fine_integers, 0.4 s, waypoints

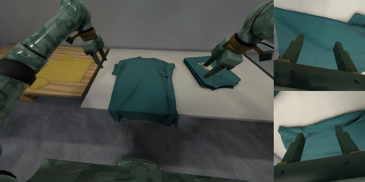R 530 -287 219, 24 10 -97, -95 23 -21, 60. L 575 225 200, 0 -17 -99, 100 1 0, 59. Base. Camera 166 6 487, 62 5 -78, 8 -100 0
52972,-28734,21936,-18012,22570,-1112,5994,57549,22542,20010,21253,21446,-1820,5920,0,0,0

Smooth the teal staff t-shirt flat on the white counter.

54466,-26084,24838,-20641,22142,521,5994,57530,22543,20029,21209,21406,-1861,5920,-24,-3,-1
